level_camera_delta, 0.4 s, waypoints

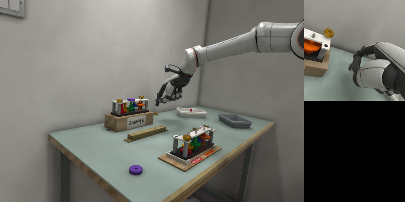R 95 187 908, -3 100 5, -38 -6 92, 0, tips 47 110 134, 41 156 172, 8 57 91, -14 53 84, -31 53 77. Base. Camera 1065, 1 17 99, 100 -7 0

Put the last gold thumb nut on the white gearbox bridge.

R495522577504510501500t500501501i500500500m500500500r500500500l501500500 B500500500
